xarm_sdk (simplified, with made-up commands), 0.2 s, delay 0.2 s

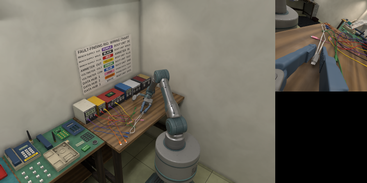R 439 -109 29, -27 88 -38, 92 35 15, 16. Base. Camera -455 1008 1087, 56 -66 -51, -77 -64 -1
arm.set_servo_cartesian([439.3, -108.6, 29.1, 157.9, -65.9, 131.1])
arm.set_gripper_position(152)
base.move(0.0, 0.0, 0.0)

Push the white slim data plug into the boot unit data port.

arm.set_servo_cartesian([440.9, -108.4, 28.6, 163.1, -58.7, 125.3])
